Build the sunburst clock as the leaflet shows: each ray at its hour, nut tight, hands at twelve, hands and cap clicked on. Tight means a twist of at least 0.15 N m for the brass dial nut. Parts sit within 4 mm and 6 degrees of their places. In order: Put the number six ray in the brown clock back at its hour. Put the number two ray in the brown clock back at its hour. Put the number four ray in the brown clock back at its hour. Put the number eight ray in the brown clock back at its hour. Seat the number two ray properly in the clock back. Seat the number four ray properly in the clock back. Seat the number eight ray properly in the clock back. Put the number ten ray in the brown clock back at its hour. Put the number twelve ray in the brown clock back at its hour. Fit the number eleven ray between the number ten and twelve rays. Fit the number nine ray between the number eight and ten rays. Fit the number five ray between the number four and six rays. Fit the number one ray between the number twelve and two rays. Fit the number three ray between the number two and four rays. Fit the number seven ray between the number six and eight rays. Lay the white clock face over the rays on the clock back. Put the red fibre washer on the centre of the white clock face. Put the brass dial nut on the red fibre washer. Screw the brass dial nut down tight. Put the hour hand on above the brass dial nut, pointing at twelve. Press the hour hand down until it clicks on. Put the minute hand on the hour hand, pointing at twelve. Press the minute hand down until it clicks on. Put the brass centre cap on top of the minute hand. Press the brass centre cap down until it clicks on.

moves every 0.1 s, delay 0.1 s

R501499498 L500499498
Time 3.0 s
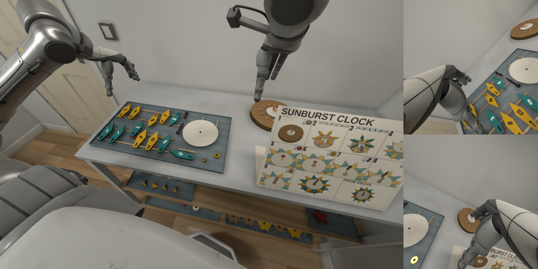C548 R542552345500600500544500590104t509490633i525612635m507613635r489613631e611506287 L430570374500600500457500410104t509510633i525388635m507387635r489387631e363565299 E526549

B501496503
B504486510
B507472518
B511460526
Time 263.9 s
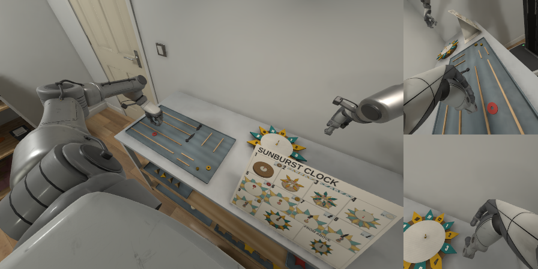C548 R629606357489599509565500576017t516528622i518574624m507547580r489544572e640538249 L434652408500600500406500534000t519455622i520443624m507453574r489456566e396565343 E535548

B494516439
B494518433
B494519428
B494519424
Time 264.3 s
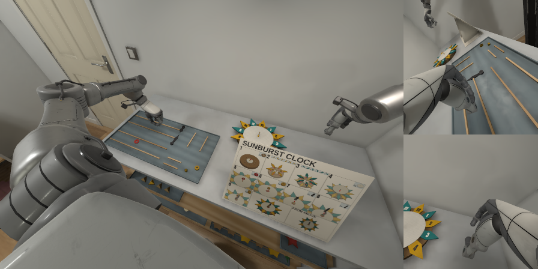C548 R629606357489599509565500576017t516528622i518574624m507547580r489544572e640538249 L434652408500600500406500534000t519455622i520443624m507453574r489456566e396565343 E535548

B493520422
B493520423
R500499498 B494519425
B494518428
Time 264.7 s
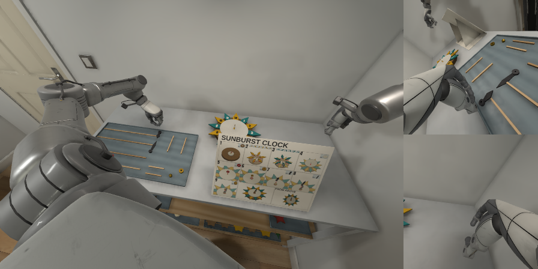C548 R629606357489599509565500576017t516528622i518574624m507547580r489544572e640538249 L434652408500600500406500534000t519455622i520443624m507453574r489456566e397565343 E535548

B494517433
B495516441
B496514449
B496511458
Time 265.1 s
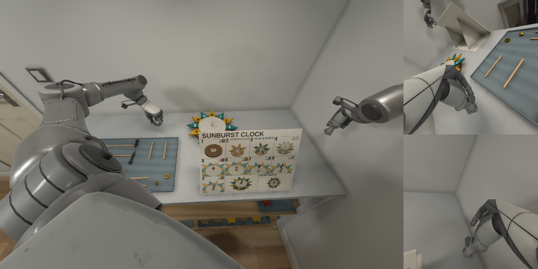C548 R629606357489599509565500576017t516528622i518574624m507547580r489544572e640538249 L434652408500600500406500534000t519455622i520443624m507453574r489456566e397565343 E535548

B497508468
B498505480
B499502491
L500499498500500500500
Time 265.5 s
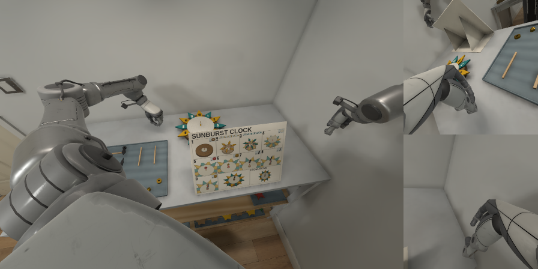C548 R630606357489599509565500576017t516528622i518574624m507547580r489544572e640538249 L434652408500600500406500534000t519455622i520443624m507453574r489456566e397565343 E535548

hold
hold
hold
L508495499
